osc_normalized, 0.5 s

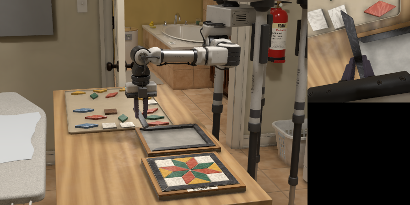R 757 298 93, 0 0 -100, -97 23 0, 20. Base. Camera 1436 1832 655, -41 -86 -29, -90 43 0

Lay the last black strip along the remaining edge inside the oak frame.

[-0.054, 0.388, -0.058, 0.000, 0.000, 0.000, 0.74, 0.000, 0.000, 0.000]
